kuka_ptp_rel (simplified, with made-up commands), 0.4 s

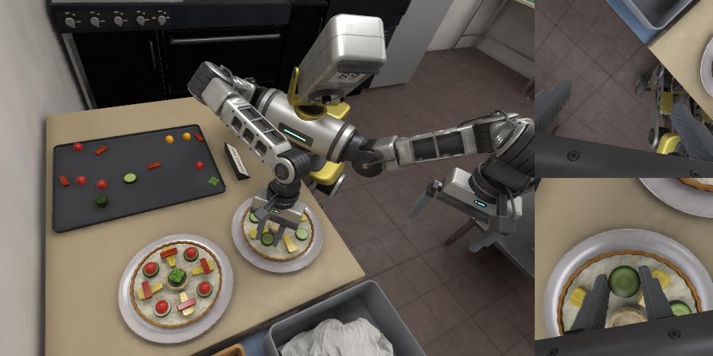R joints 126 -6 -104 78 -64 77 66, 422 112 60, 23 4 -97, 22 -98 1, 33. L joints 11 132 14 89 135 -112 9, 292 413 235, 0 0 -100, 0 -100 0, 110. Torso joints 247. Base. Camera 772 232 675, -61 -27 -74, -54 83 14

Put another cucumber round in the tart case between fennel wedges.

R: PTP_REL {A1 -0.41, A2 -1.95, A3 -0.07, A4 -1.63, A5 0.02, A6 -0.07, A7 1.07}
R: GRIP(32.3)
